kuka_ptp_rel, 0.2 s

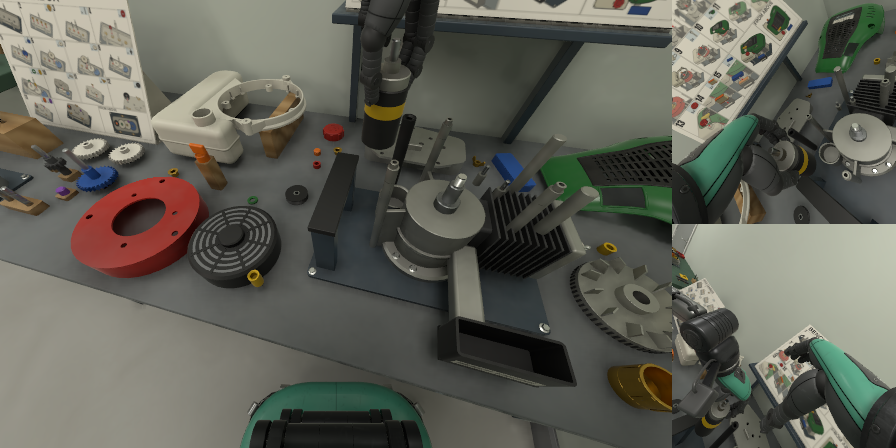R joints -40 124 120 115 88 -81 42, 471 -115 450, 45 21 -87, 79 37 49, 96, tips 15 -12 123, 21 106 124, 4 106 125, -13 107 122, -28 104 102. L joints 144 27 -96 101 103 -63 33, 508 -60 244, 0 1 -100, -72 69 1, 40, tips 16 -18 124, 24 -73 125, 6 -73 125, -10 -42 56, -22 -41 51. Torso joints 106. Base. Head 0 35. Camera 224 0 360, 58 0 -81, 0 -100 0

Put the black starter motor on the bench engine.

R: PTP_REL {A1 -0.04, A2 0.26, A3 -0.14, A4 -0.20, A5 -0.10, A6 -0.01, A7 0.01}
L: PTP_REL {A1 0.17, A2 -5.45, A3 -3.34, A4 0.30, A5 -5.21, A6 2.13, A7 12.09}
L: GRIP(25.2)
SET_torso({t1 1.3})
